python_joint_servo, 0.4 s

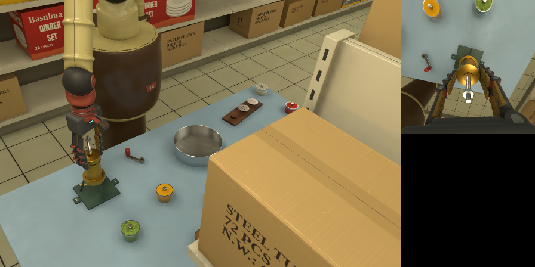R joints 56 25 37 89 0 28 122, 341 -457 171, 0 0 -100, 3 -100 0, 58. Torso joints 412. Base. Camera 1043 -973 977, -39 66 -64, 82 57 8
arm.servo_j([0.976, 0.439, 0.646, 1.555, 0.000, 0.497, 2.138])
arm.gripper.move(0.058)
torso.move(0.412)
base.move(0.000, 0.000, 0.000)

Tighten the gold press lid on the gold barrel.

arm.servo_j([0.977, 0.440, 0.648, 1.552, 0.000, 0.499, 2.881])
arm.gripper.move(0.068)
